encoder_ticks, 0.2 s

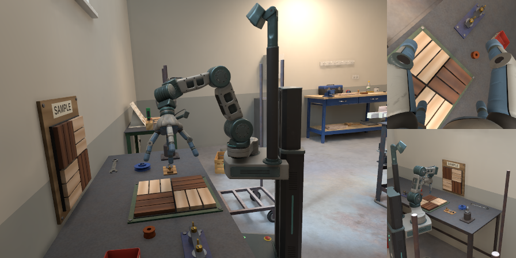R joints -77 55 12 99 -56 53 53, 350 470 198, -16 47 -87, 95 32 0, 160, tips 0 -94 157, 94 0 157, 0 94 157, -93 0 157. Torso joints 542. Base. Camera 98 1352 467, 18 -97 -19, -98 -17 -6
1176,2671,2189,3171,1413,2651,2654,160,0,-94,157,94,0,157,0,94,157,-93,0,157,542,0,0,2048

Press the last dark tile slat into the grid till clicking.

done
